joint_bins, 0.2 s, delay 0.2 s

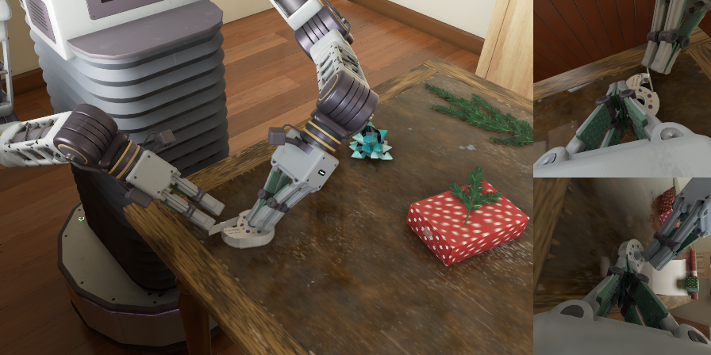R joints -9 13 -5 129 37 -72 102, 512 -128 39, 57 54 -62, 78 -12 61, 0. L joints 44 18 -46 85 77 -75 130, 589 -72 51, -4 -71 -70, -100 5 0, 0. Torso joints 242. Camera 1068 -457 662, -59 48 -65, 63 77 0

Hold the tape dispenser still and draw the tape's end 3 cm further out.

128 128 128 128 128 128 128 0 128 128 128 128 128 128 128 0 128
